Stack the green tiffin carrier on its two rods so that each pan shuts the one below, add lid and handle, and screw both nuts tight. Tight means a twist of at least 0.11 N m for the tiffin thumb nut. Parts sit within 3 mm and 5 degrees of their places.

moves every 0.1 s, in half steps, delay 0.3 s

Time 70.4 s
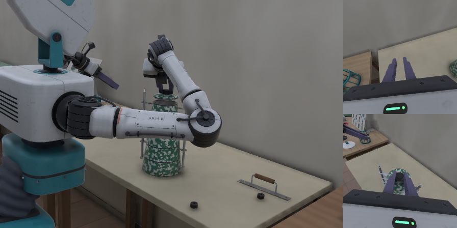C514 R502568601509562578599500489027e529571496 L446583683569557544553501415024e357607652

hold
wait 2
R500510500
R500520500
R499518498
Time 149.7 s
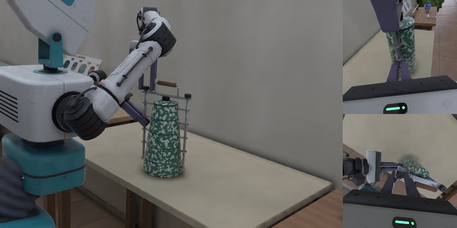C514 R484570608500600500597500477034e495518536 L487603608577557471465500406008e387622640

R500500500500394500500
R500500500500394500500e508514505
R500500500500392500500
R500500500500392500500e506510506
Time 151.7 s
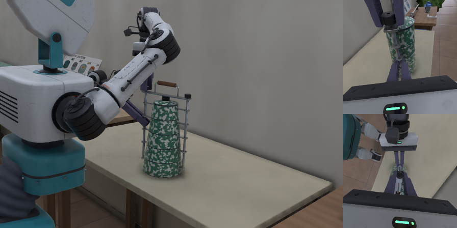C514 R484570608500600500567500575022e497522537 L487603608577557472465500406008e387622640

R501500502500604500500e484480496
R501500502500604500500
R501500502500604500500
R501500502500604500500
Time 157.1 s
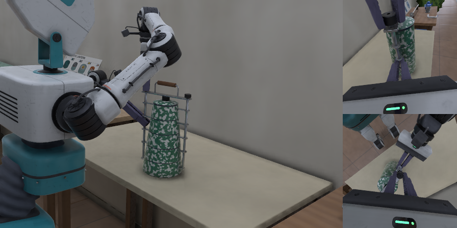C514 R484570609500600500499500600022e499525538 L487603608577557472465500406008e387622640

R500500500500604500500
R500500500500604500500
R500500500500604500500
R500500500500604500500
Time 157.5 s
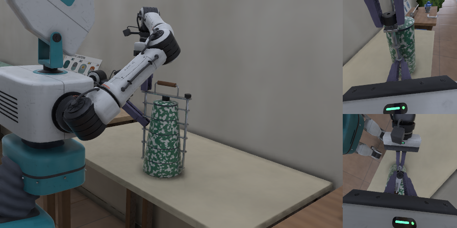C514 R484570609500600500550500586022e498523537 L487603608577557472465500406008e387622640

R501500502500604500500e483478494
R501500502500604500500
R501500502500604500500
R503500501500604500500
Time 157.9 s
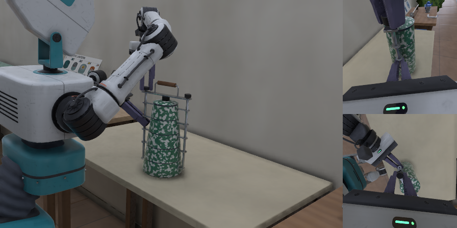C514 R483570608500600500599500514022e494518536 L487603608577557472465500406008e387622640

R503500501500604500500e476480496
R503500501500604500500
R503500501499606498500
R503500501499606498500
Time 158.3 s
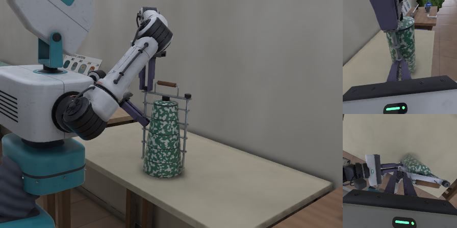C514 R483570609499600500579500439022e490514534 L487603608577557472465500406008e387622640

R502500499499604498500
R502500499500604500500e470480497
R502500499500604500500e477486497
R500500500499604498500e488494500
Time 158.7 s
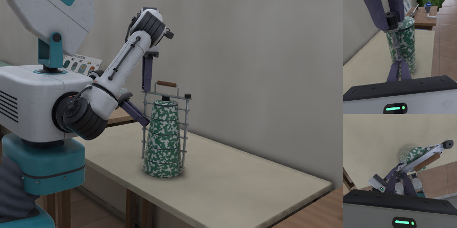C514 R483570609499600500510500401022e485510534 L487603608577557472465500406008e387622640

R502500499499596498515e498500501
R502500499499564498511
R502500499500530500500
hold
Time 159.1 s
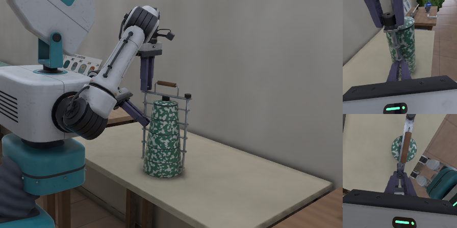C514 R483570609499600500444500417022e482508534 L487603608577557472465500406008e387622640

R500500500
hold
hold
hold
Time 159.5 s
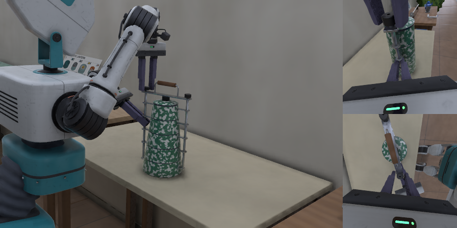C514 R484570609499600500421500438033e482508533 L487603608577557472465500406008e387622640

hold
R500500500500456500500
R500500500500410500500
R500500500500396500500
R500500500500396500500
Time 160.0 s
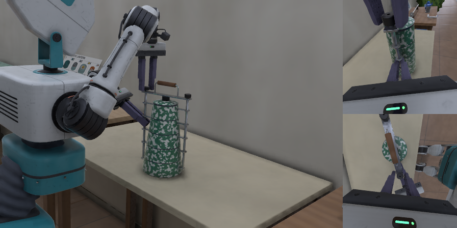C514 R484570609500600500421500438033e482508533 L487603608577557472465500406008e387622640

R500500500500394500500
R500500500502394499500
R500500500502394499500
R500500500500396500500
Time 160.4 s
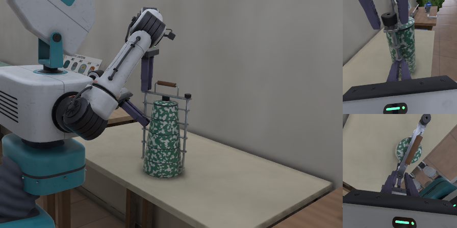C514 R484570609499600500494500400033e489513535 L487603608577557472465500406008e387622640

R500500500500396500500
R500500500500394500500e512514504
R499500498500394500500
R500500500500396500500
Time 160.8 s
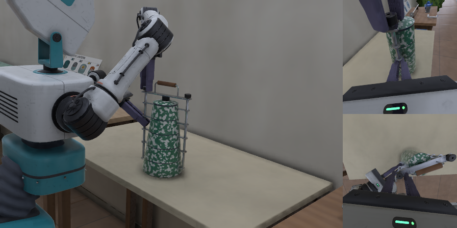C514 R484570609500600500568500427033e494518535 L487603608577557472465500406008e387622640

R500500500500396500500
R500500500500394500500
R500500500500394500500
R500500500500396500500e509512507
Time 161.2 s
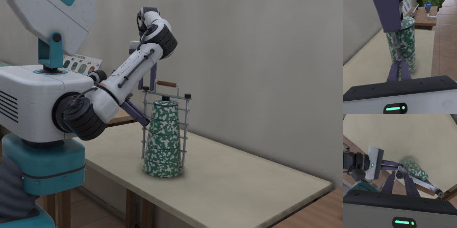C514 R484570609500600500600500499033e497521537 L487603608577557472465500406008e387622640

R500500500500396500500
R499500498500394500500
R500502500500394500500e501502502
R500500500500402500500
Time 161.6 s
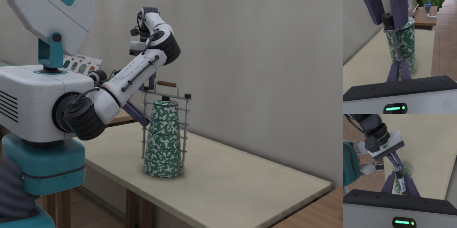C514 R484570609500600500577500564033e499524538 L487603608577557472465500406008e387622640

R499498498500440500500
R500502500500480500500
hold
R500500500500500500467
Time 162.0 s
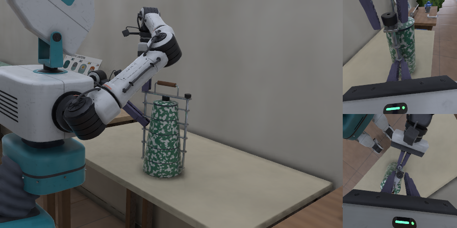C514 R484570609500600500508500600033e500526539 L487603608577557472465500406008e387622640

hold
hold
hold
hold
hold
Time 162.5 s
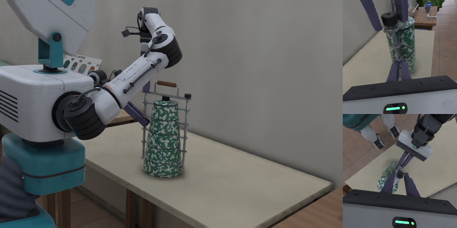C514 R484570609500600500499500600033e500526539 L487603608577557472465500406008e387622640

R500500500500508500500
R500500500499544498500
R500500500499584498500e487482494
R500500500500602500500
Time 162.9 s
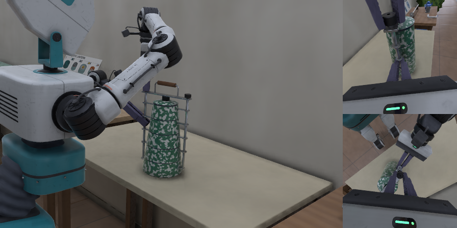C514 R484570609499600500500500600022e500526539 L487603608577557472465500406008e387622640

R500500500500604500500
R500500500500604500500
R500500500500604500500e486480492
R501498502500604500500
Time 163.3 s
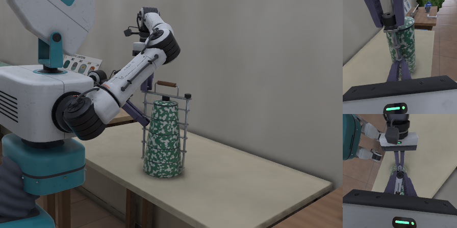C514 R484570608500600500559500581022e498523538 L487603608577557472465500406008e387622640

R501498502500604500500
R501498502500604500500
R501498502502604499500
R501498502502604499500e479476492
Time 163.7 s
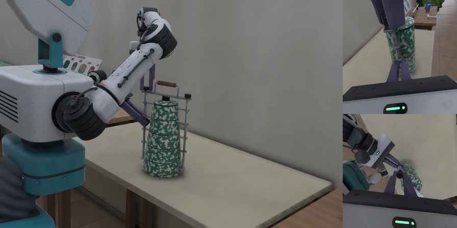C514 R483570608499600500599501514022e495520536 L487603608577557472465500406008e387622640

R503498501499604498500
R503498501499604498500
R502498499500604500500
R502498499499606498500
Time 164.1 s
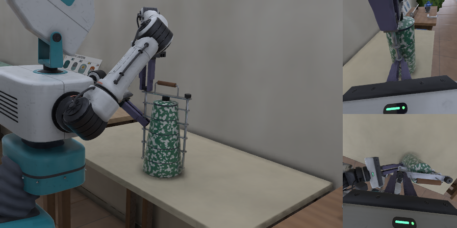C514 R483570609499600500573500431022e491515535 L487603608577557472465500406008e387622640

R502498499499604498500e470478497
R502498499499604498500
R502498499499604498500
R502498499499604498500e484492500
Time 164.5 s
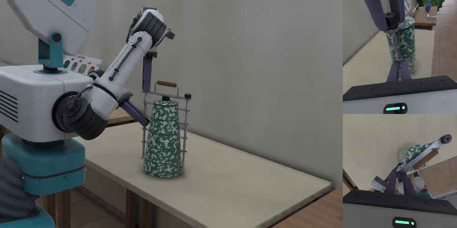C514 R483570609499600500511500401022e488512534 L487603608577557472465500406008e387622640

R502498499499598498514
R502498499499564498511
R502498499499528498500
hold
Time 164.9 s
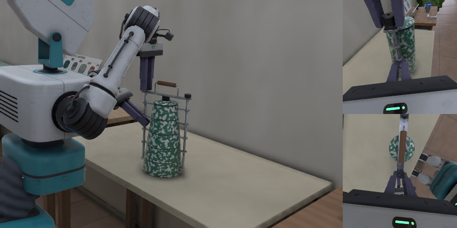C514 R483570609499600500437500423022e483509533 L487603608577557472465500406008e387622640

R499500498500502500500
hold
R500500500
hold
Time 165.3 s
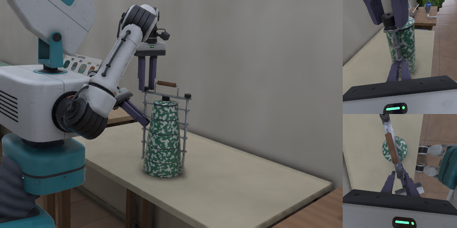C514 R484570609500600500421500438033e481507533 L487603608577557472465500406008e387622640

hold
R500500500498454501500
R500500500500410500500
R500502500500396500500
R499500498500394500500
R500500500500394500500
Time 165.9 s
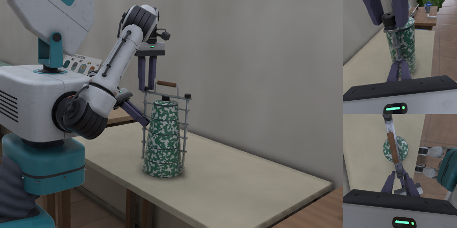C514 R484570609500600500438500421033e484509534 L487603608577557472465500406008e387622640

R502500499500396500500
R500500500500396500500
R500500500500394500500e516514504
R500500500500394500500
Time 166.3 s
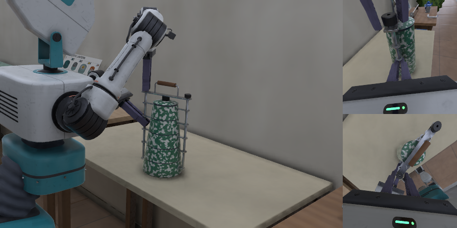C514 R484570609500600500514500401033e490514534 L487603608577557472465500406008e387622640

R500500500500396500500
R500500500500396500500
R500500500500394500500
R498500501500394500500
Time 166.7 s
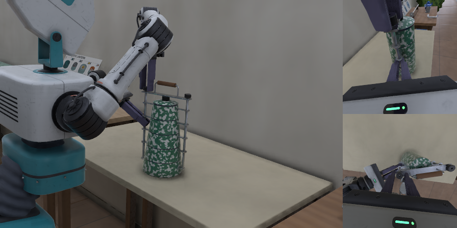C514 R484570609500600500582500442033e494517536 L487603608577557472465500406008e387622640

R500500500500396500500e509514504
R500500500500396500500
R500500500500394500500
R500502500500394500500
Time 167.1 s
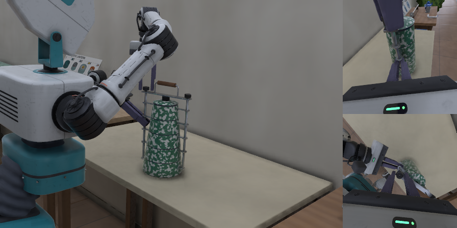C514 R484570609500600500600500509033e496521537 L486603608577557472465500406008e387622640

R499500498500394500500
R499500498498396501500
R500500500498402501500e497498502
R500500500500440500500
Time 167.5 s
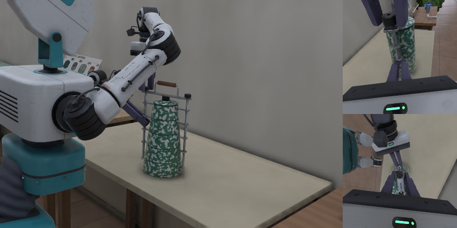C514 R484570609500600500562500579033e499524538 L486603608577557472465500406008e387622640

R500500500502480499500
hold
R500500500500500500467
hold
